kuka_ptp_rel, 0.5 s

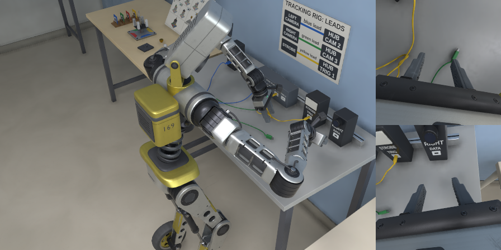R joints 35 75 -49 121 -138 46 43, 488 -297 128, 72 16 -67, 21 -98 0, 54. L joints 104 11 -122 97 -94 43 32, 456 -38 93, 25 -26 -93, -84 -55 -7, 54. Torso joints 430. Base. Camera -531 -1094 1226, 37 68 -64, 86 -51 -6

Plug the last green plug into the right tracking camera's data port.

R: PTP_REL {A1 0.01, A2 -0.03, A3 0.00, A4 0.02, A5 -0.04, A6 0.05, A7 0.02}
L: PTP_REL {A1 -5.89, A2 -8.11, A3 3.85, A4 -10.62, A5 10.60, A6 6.22, A7 -18.60}
